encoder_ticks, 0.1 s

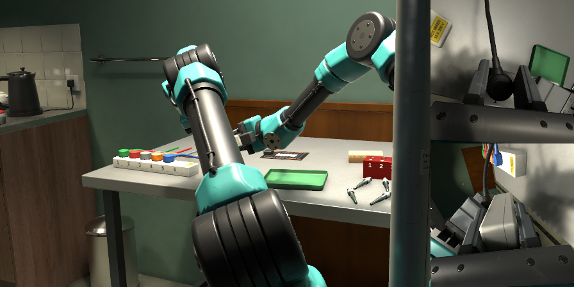R joints -13 56 87 -48 -26 99, 850 23 126, 69 64 -34, -18 -30 -94, 35. L joints -10 62 43 10 50 162, 893 84 145, 40 -50 -77, -41 -85 34, 35. Camera -633 386 448, 96 -20 -21, -21 -98 -4
1898,2684,3035,1507,1755,3177,35,1930,2758,2534,2159,2612,3893,35

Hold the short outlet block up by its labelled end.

1898,2683,3035,1498,1773,3181,0,1930,2757,2521,2157,2624,3895,25
